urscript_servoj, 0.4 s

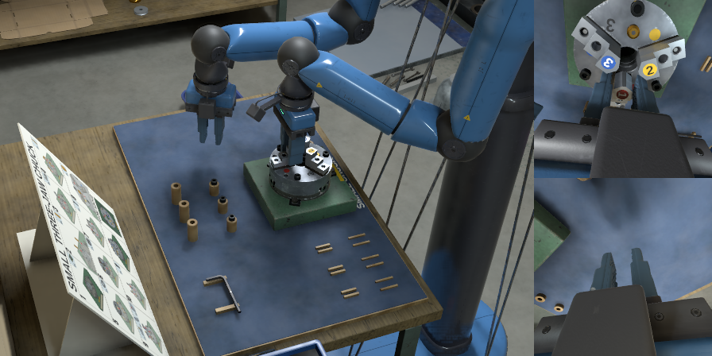R joints -7 3 99 0 -101 -53, 449 -171 85, 0 0 -100, 87 -50 0, 22. L joints -43 0 110 0 -110 -137, 332 -21 127, 0 0 -100, 0 100 0, 28. Torso joints 828. Base. Camera 892 1208 1250, -29 -69 -66, -93 35 4
servoj([-0.1186, 0.0447, 1.7262, 0.0023, -1.7706, -0.9273]) # right
rq_move(196) # right
servoj([-0.7566, -0.0071, 1.9187, -0.0020, -1.9142, -2.3830]) # left
rq_move(180) # left
set_torso([0.828])
set_base([0.000, 0.000, 0.0000])

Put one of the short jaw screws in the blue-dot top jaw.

servoj([-0.7536, 0.0035, 1.9768, -0.0022, -1.9742, -2.3862]) # left
set_base([0.000, 0.000, -0.0001])
